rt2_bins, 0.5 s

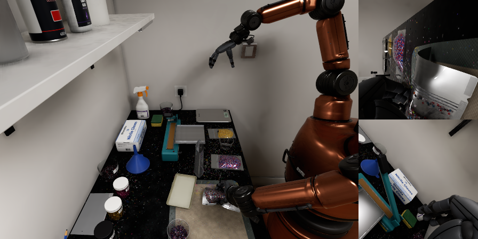R 522 -238 413, 0 0 -100, 100 0 0, 81, tips 13 -10 103, 18 89 104, 3 90 105, -11 90 102. L 549 176 14, 50 -18 -85, 28 96 -4, 42, tips 12 -14 105, 17 -68 106, 3 -70 105, -10 -66 102. Camera 662 703 717, 6 -84 -54, -100 -5 -3

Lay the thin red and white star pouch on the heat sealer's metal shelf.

0 128 128 128 128 128 128 0 128 128 128 128 128 128 128 128 128 128 128 128 127 128 130 128 128 128 137 128 128 128 128 129 128 128 129 128 128 130 128
